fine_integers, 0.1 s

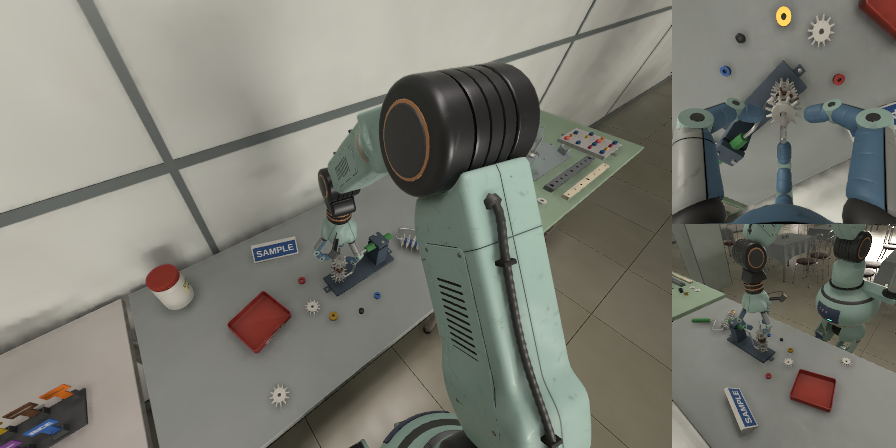R 476 15 143, -1 0 -100, 86 52 -1, 49, tips 0 -33 134, 28 16 134, -28 17 134. Base. Camera 47 182 754, 65 -24 -73, -35 -94 0
47598,1491,14335,-15406,-27257,149,4910,0,-3264,13374,2789,1625,13392,-2818,1664,13372,0,0,0

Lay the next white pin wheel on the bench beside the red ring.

47601,1491,12135,-15397,-27286,124,4965,0,-3280,13422,2815,1637,13403,-2872,1670,13420,9,2,0
